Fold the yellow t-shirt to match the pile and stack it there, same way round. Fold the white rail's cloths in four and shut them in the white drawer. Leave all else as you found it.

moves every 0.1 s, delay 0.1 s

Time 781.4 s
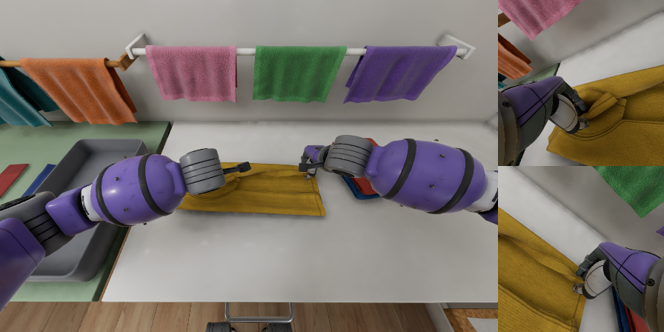C552 R545615332501600500500500600033t515523624i521571626m504571625r487568622e608555266 L472613321500600500544500410033t515477624i521429625m504430625r487432622e412572274 E500552

R500500495500501501500t500498500 L503500495t500502500i500499500m500497500
R500500491i500499500m500499500r500502500 L504500492
R499499488500500500500 L505499489t500499500
R499498485 L506499486
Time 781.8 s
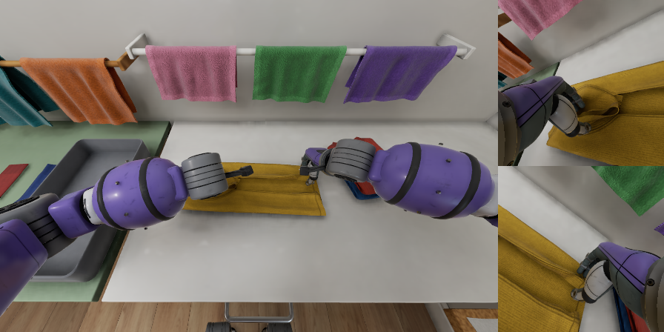C552 R545614329500600500500500600033t515523624i521571625m504571625r487571621e609555264 L474612318500600500544500410033t515477625i521429626m504429625r488429622e413573274 E500552

R500498484 L507498484e503502501
R501495483500498500500 L508496483500502500500
R502491485500496500500 L509494484500504500500
R503486487500494500500 L510489485500506500500
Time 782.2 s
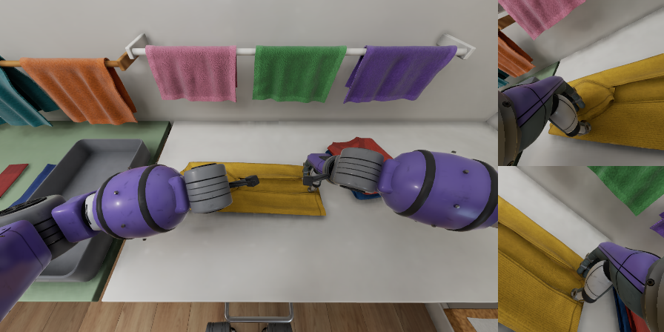C552 R545612322500600500498500600032t515523624i521571625m504570625r487571621e612553260 L477611311500600500541500409033t515477625i521429626m504429625r488429622e414574274 E500552

R504482490500492500500 L512483487499508500500
R506481494500490500500 L512482492499510500500
R507483498500489500500 L512484497500511500500
R507485501500490500500 L512486498500511500500
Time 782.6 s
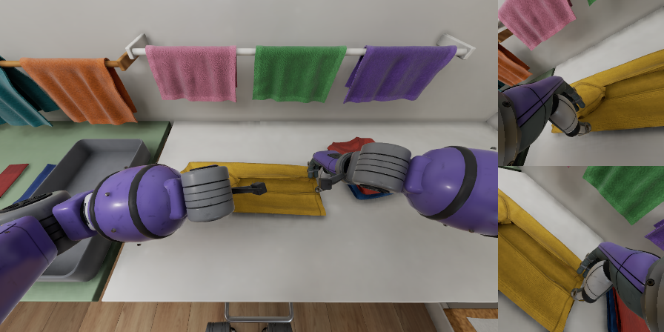C552 R548604319500600501482499598032t515523624i521571625m504570625r487571621e617547256 L483603307500600500526500404033t515477625i521429626m504429625r488429622e416573276 E500552

R507487502499491500500 L511487499500510500500
R508489503499491500500 L510488500500510500500
R507491503500492500500 L509490500500509500500e501492507
R506493503500493500500 L507492500500507500500
